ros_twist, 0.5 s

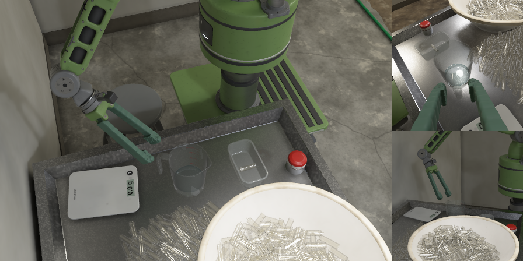R 511 417 167, -55 33 -77, 52 85 0, 49. Camera 589 1149 1226, -18 -57 -80, -95 30 -1

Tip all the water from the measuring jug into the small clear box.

twist: {linear: {x: -0.058, y: 0.033, z: -0.079}, angular: {x: 0.02, y: 0.00, z: -0.01}}
gripper: {position: 0.040}
